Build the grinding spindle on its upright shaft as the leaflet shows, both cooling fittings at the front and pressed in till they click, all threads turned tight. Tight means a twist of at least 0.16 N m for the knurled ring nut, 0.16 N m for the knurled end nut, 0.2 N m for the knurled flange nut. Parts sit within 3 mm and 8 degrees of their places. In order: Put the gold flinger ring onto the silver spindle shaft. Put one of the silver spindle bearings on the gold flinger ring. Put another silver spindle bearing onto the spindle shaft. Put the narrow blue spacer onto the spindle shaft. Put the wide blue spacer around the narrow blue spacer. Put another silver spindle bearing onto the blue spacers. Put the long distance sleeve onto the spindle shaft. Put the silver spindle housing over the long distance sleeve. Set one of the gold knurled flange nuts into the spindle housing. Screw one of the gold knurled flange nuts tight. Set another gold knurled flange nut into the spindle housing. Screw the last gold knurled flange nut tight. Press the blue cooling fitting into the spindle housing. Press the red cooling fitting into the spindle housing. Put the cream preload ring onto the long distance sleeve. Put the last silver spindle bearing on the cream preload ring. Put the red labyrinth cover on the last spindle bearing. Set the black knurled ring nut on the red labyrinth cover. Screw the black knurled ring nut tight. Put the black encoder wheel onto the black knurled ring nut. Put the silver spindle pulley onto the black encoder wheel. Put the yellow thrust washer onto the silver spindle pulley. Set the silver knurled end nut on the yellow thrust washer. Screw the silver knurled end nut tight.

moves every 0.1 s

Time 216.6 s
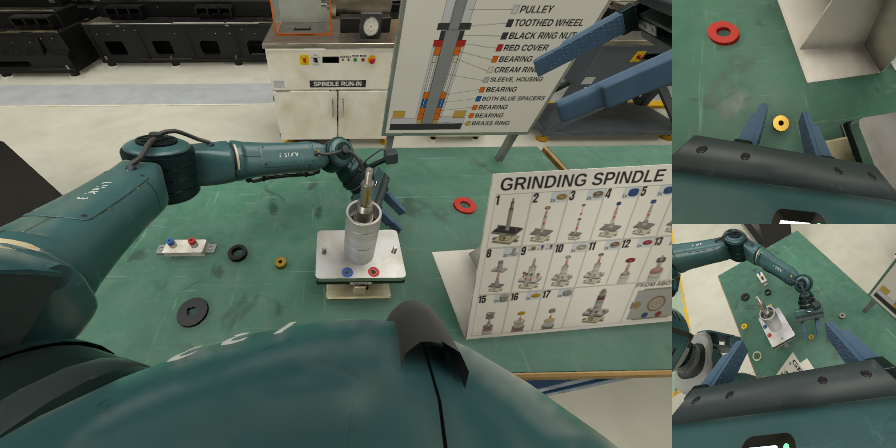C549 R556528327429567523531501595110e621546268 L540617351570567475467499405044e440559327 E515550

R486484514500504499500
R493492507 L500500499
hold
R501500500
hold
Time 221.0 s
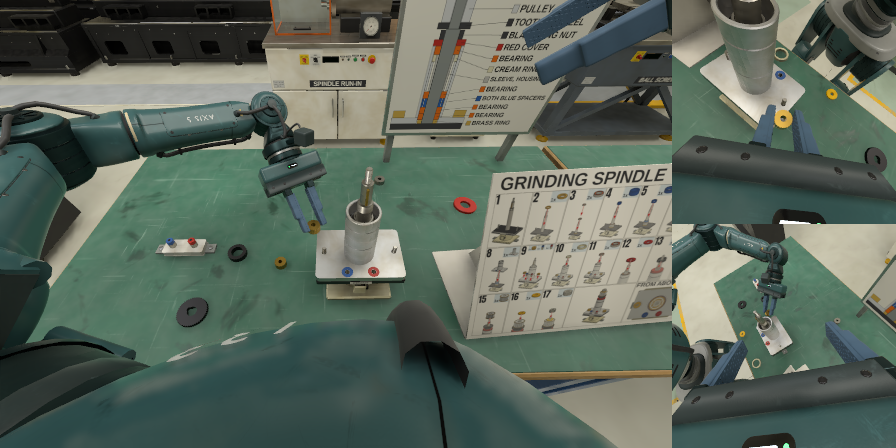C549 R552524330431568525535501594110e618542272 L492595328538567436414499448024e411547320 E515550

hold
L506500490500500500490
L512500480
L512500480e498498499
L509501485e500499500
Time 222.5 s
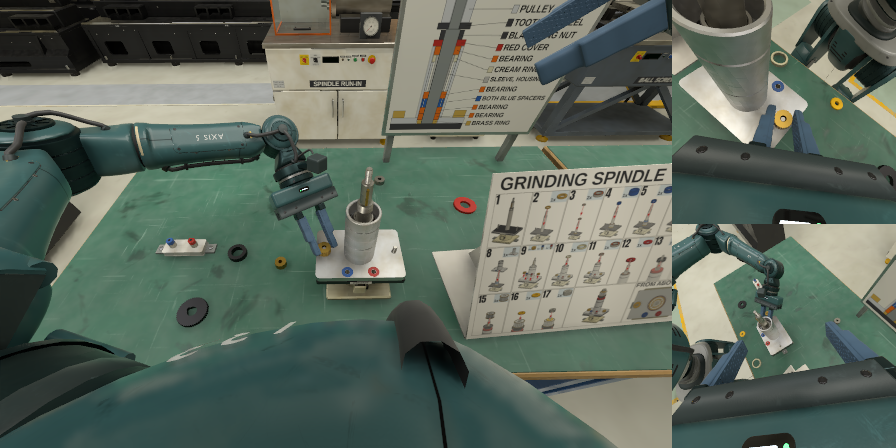C549 R552524330431568525535501594110e618542272 L497601319538567436414499448025e411549320 E515550

L500501501500500500504
hold
hold
hold
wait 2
L500500500498492499500
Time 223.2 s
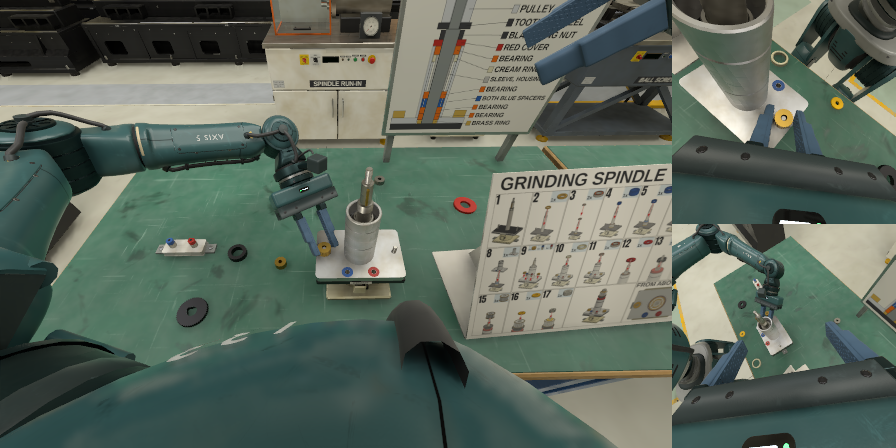C549 R552524330431568525535501594110e618542272 L497601319538567436414499448028e411549320 E515550

L500501501497484497500
L500501501496482497500
L501500501496482497500
L501501501497482496500
L500501501497482496500
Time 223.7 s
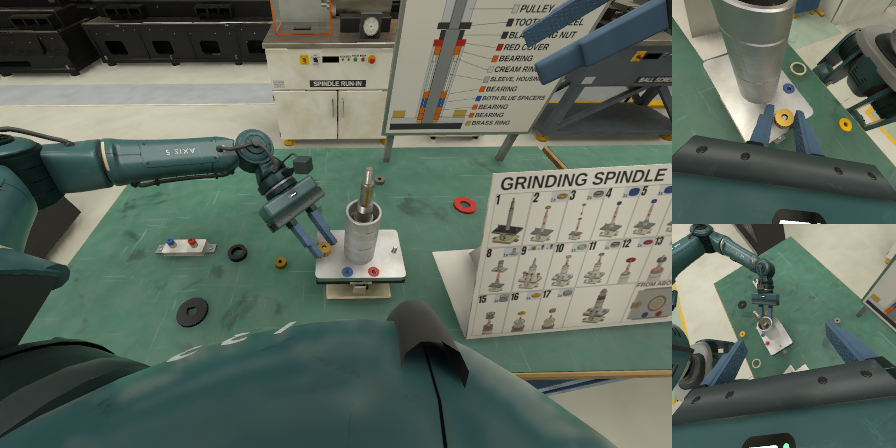C549 R552524330431568525535501594110e617542272 L498601320560560448435499424028e401551313 E515550

L500501501497482496500
L500501501497482496500
L500501501498482496500
L500500501499483496500
L499500497499489497500
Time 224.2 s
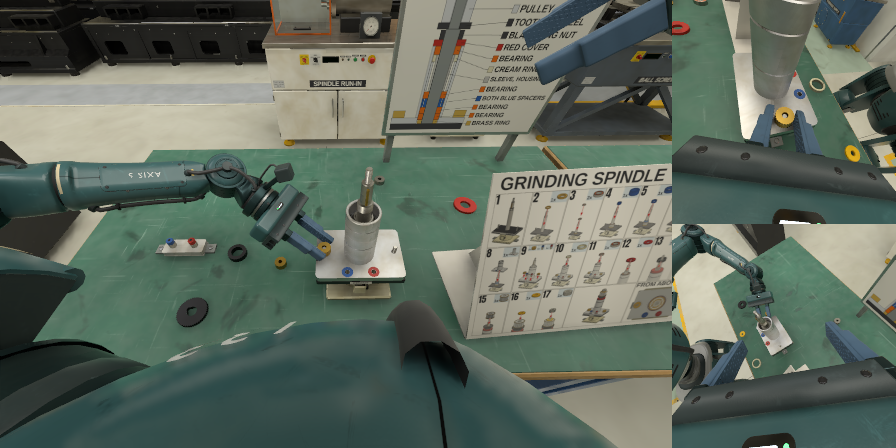C549 R552524330431568525535501594110e618542272 L498602320579553470465499406028e391551304 E515550

L500500494
L509501492
L519501490e511501512
L518500496
L507500506
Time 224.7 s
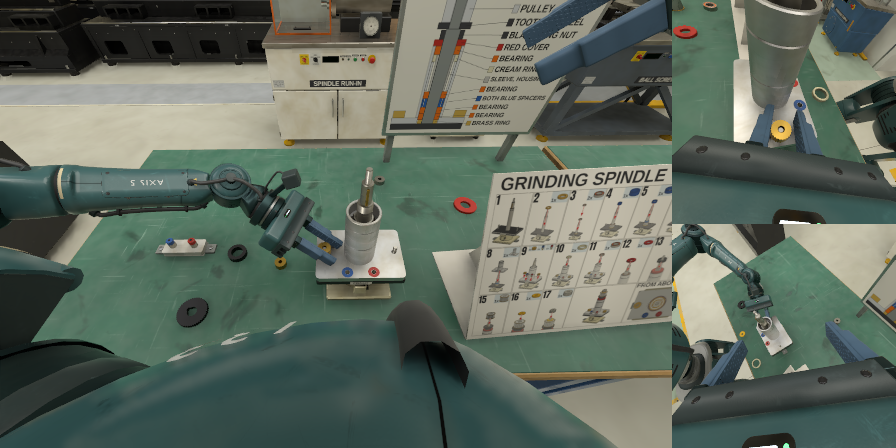C549 R552524330431568525535501594110e617542272 L503602318581552472468499405028e392551305 E515550

L486500513
L472500514
L475500507
L490500496
L513500488
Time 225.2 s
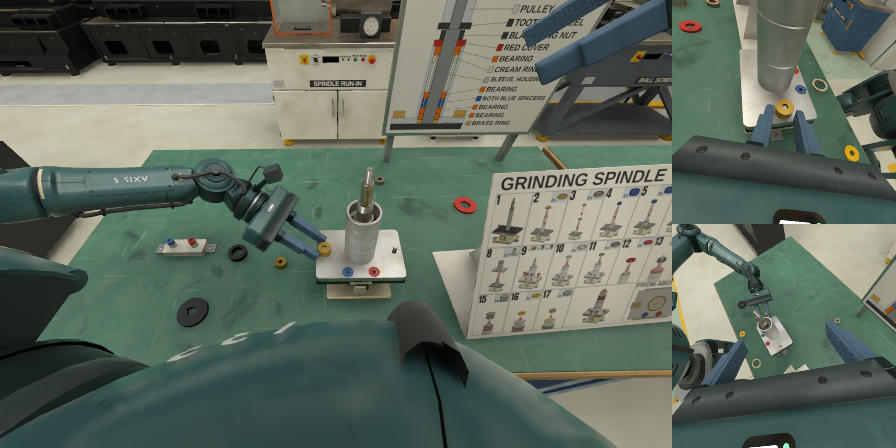C549 R552524330431568525535501594110e618542272 L495602320581552472468499405028e388550301 E515550

L529500487
L525501494
L510500505
L487500513
L471499514
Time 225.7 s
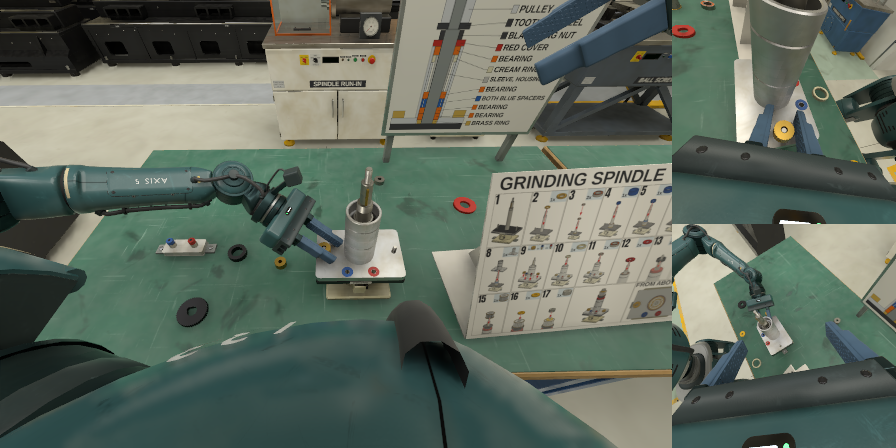C549 R552524330431568525535501594110e617542272 L501602320580552471467498406030e392552305 E515550

L475500507
L491500496
L513500488e504499505
L528500487e514501516
L525500494
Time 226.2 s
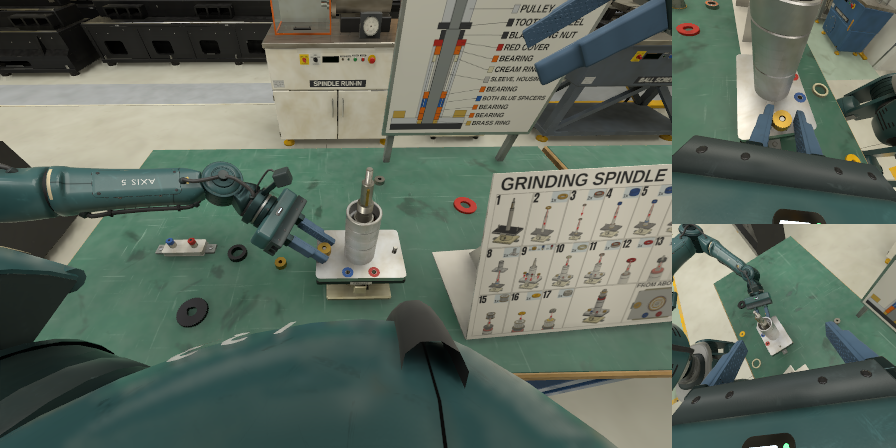C549 R552524330431568525535501594110e618542272 L501602318581552473468499405029e391551304 E515550

L510500505
L487500513
L471500514
L475500507
L490500496
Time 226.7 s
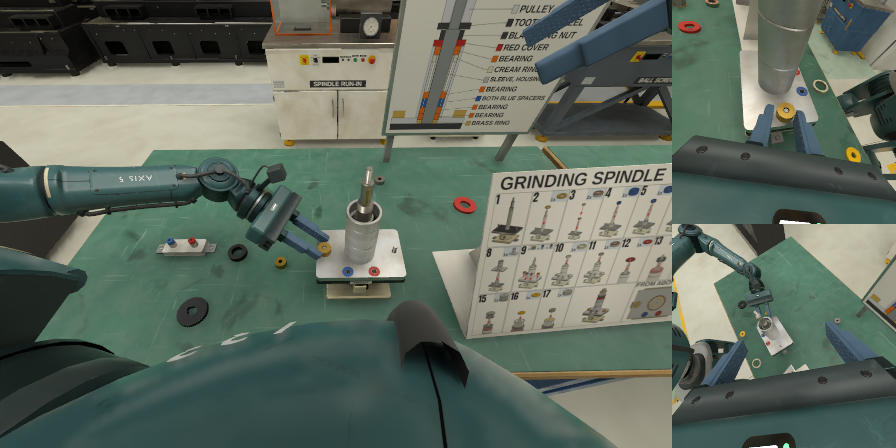C549 R552524330431568525535501594110e618542272 L495602321580552472468499405028e389550302 E515550

L513500488
L529500487
L525500494
L510500505
L487500513
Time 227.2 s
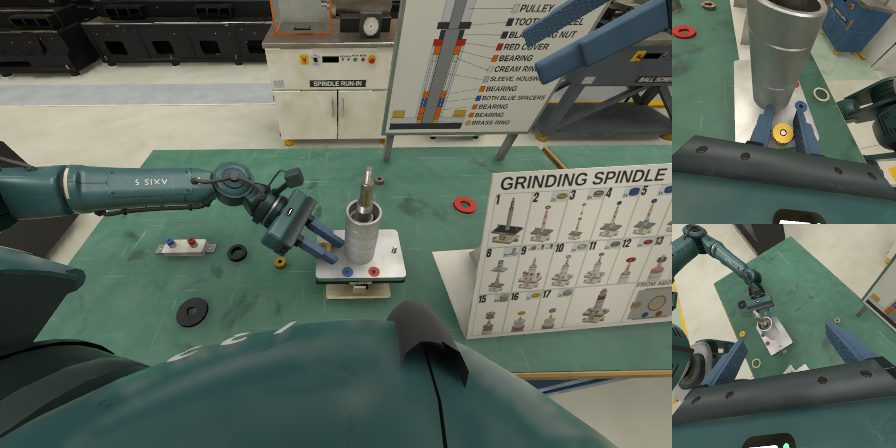C549 R552524330431568525535501594110e617542272 L503602319580552471467498405029e393552306 E515550

L471500514
L474500508
L490499496
L513500487
L529500487e514501516
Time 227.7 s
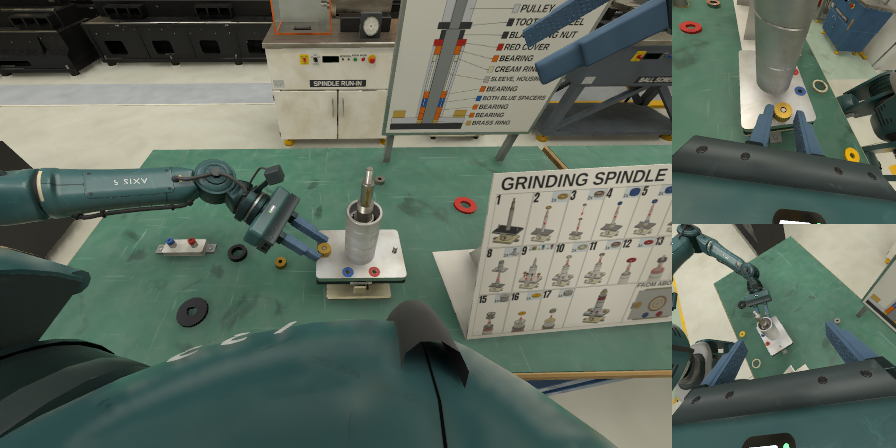C549 R552524330431568525535501594110e618542272 L497602320581552473468500405029e389551301 E515550

L525500494e516502517
L510500505
L487500513
L471500515
L476500514
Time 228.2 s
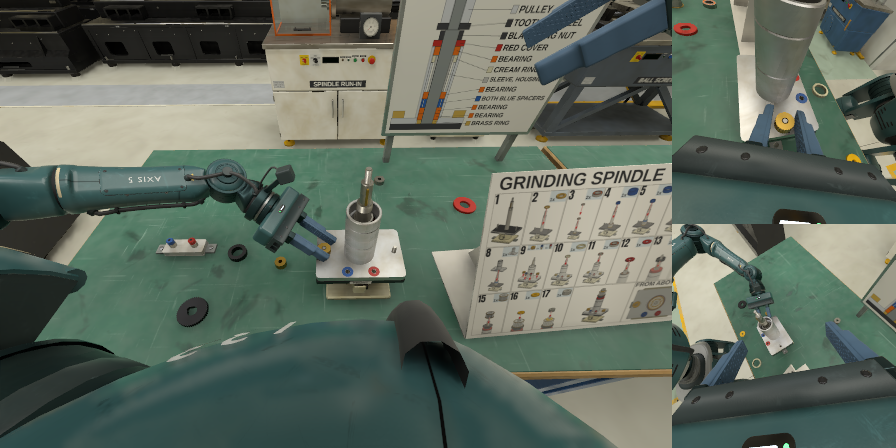C549 R552524330431568525535501594110e618542273 L498602321580552471467498406029e390551303 E515550

hold
hold
hold
L498500498
L500500492
